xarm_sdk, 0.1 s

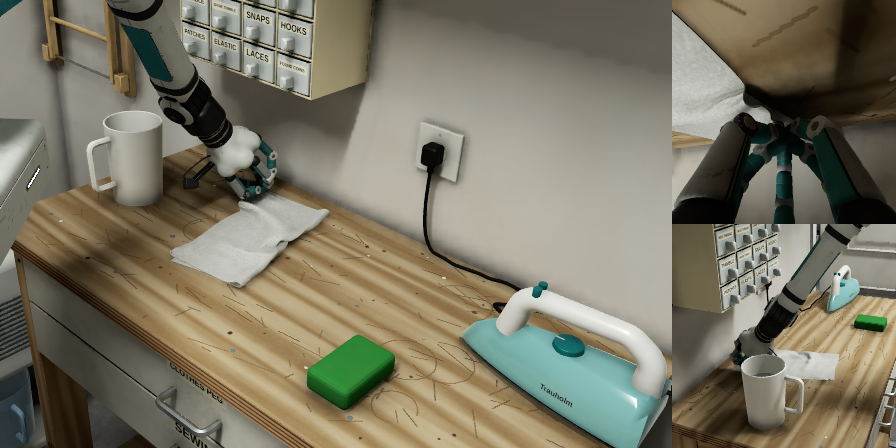R 430 640 32, 54 31 -78, 30 79 53, 3, tips 0 -12 141, 9 -4 140, 5 6 139, -5 8 139, -3 -2 137. Camera 412 -636 676, 11 86 -49, 99 -9 7
arm.set_servo_cartesian([430.2, 639.8, 32.2, 146.0, 19.2, 146.4])
arm.set_gripper_position(16)
arm.move_thumb(0.0, -11.8, 141.3)
arm.move_index(8.9, -3.5, 140.2)
arm.move_middle(5.1, 5.7, 139.1)
arm.move_ring(-4.8, 7.6, 139.3)
arm.move_little(-2.7, -1.8, 136.6)

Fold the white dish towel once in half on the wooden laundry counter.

arm.set_servo_cartesian([435.4, 645.2, 31.1, 146.0, 19.2, 146.5])
arm.set_gripper_position(86)
arm.move_thumb(0.0, 8.9, 125.5)
arm.move_index(-19.1, 6.5, 114.9)
arm.move_middle(-11.9, -16.2, 114.8)
arm.move_ring(11.1, -15.8, 115.9)
arm.move_little(18.2, 6.6, 116.3)
